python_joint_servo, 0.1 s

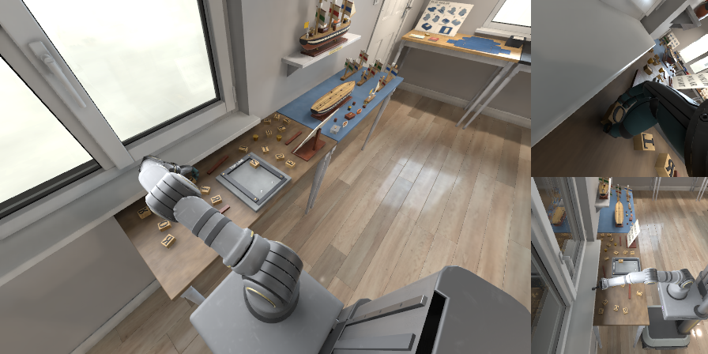R joints -14 63 -23 61 -20 57 98, 608 -94 21, 0 0 -100, 10 -99 0, 34, tips 13 16 104, 18 62 105, 3 62 105. Torso joints 489. Base. Head -48 50. Camera -8 101 698, 43 -49 -76, -75 -67 0
arm.servo_j([-0.238, 1.107, -0.407, 1.073, -0.341, 0.990, 1.710])
arm.gripper.move(0.034)
arm.move_thumb(0.013, 0.016, 0.104)
arm.move_index(0.018, 0.062, 0.105)
arm.move_middle(0.003, 0.062, 0.105)
torso.move(0.489)
base.move(0.000, 0.000, 0.000)
head.move(-0.843, 0.865)

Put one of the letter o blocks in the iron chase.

arm.servo_j([-0.243, 0.987, -0.416, 1.185, -0.366, 0.947, 1.638])
arm.gripper.move(0.019)
arm.move_thumb(0.013, 0.024, 0.103)
arm.move_index(0.017, 0.056, 0.104)
arm.move_middle(0.003, 0.059, 0.104)
head.move(-0.842, 0.864)
